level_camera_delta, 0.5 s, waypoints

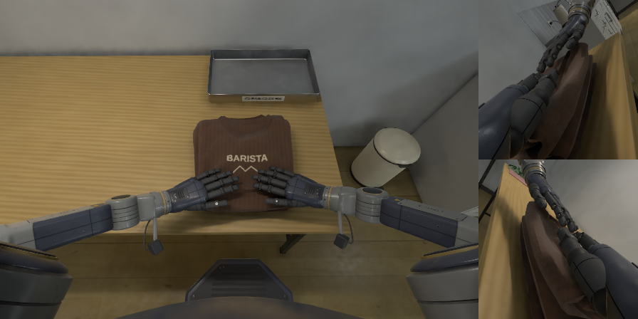R 117 654 238, -43 88 17, -82 -47 33, 30, tips 56 104 74, 27 143 97, 4 154 102, -18 144 97, -40 123 85. L -81 655 231, 42 89 20, -81 46 -36, 30, tips 55 -104 74, 27 -143 97, 4 -154 102, -18 -147 96, -40 -123 85. Base. Head 0 60. Camera 1484, 0 87 50, 100 0 0

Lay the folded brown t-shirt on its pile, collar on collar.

R499530499500500500499i500500500r500500501 L500529500500500500499i500500500m500500500r500500500l500500500 B500500500 E500500
